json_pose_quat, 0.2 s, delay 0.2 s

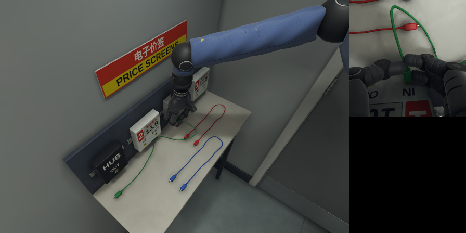R 830 -375 889, 6 0 -100, 8 100 1, 1, tips 0 -15 158, 15 2 159, -15 15 160. Camera 428 76 1597, 46 -48 -75, -73 -69 0
{"arm": {"position": [0.830, -0.375, 0.889], "rotation": [0.028, 0.040, 0.999, 0.002], "gripper": 0.001, "thumb": [0.000, -0.015, 0.158], "index": [0.015, 0.002, 0.159], "middle": [-0.015, 0.015, 0.160]}}

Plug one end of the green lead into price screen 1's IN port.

{"arm": {"position": [0.832, -0.374, 0.891], "rotation": [0.027, 0.039, 0.999, 0.002], "gripper": 0.000, "thumb": [0.000, -0.001, 0.150], "index": [0.015, -0.007, 0.153], "middle": [-0.015, 0.002, 0.153]}}
